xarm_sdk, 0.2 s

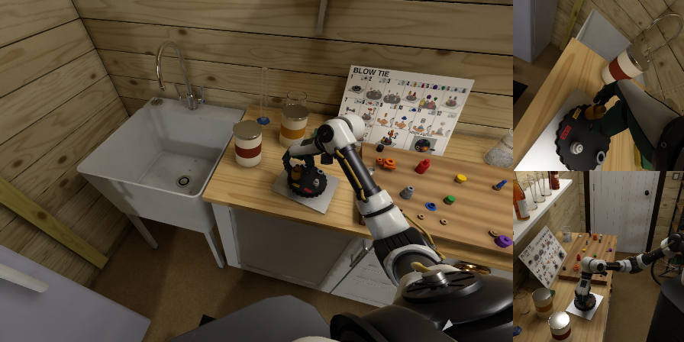R 486 -340 987, 0 -1 -100, 74 67 -1, 36, tips 16 21 124, 24 72 126, 6 72 126, -10 40 66, -21 39 59. Base. Head -21 48. Camera 64 -34 1548, 62 -24 -75, -36 -93 0
arm.set_servo_cartesian([486.3, -339.7, 987.3, -179.5, 0.4, 132.5])
arm.set_gripper_position(321)
arm.move_thumb(15.5, 20.8, 124.1)
arm.move_index(23.9, 72.1, 125.5)
arm.move_middle(6.5, 72.2, 125.6)
arm.move_ring(-10.0, 40.1, 65.9)
arm.move_little(-21.0, 39.2, 59.1)
base.move(0.0, 0.0, 0.0)
head.move(-21.0, 48.1)

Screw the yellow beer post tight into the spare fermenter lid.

arm.set_servo_cartesian([487.0, -339.6, 988.7, -179.9, -0.3, 158.5])
arm.set_gripper_position(239)
arm.move_thumb(14.5, 24.8, 124.1)
arm.move_index(23.9, 66.6, 125.5)
arm.move_middle(6.5, 66.7, 125.6)
arm.move_ring(-10.0, 40.2, 65.8)
arm.move_little(-21.4, 39.2, 58.4)
base.move(0.0, -0.1, 0.0)
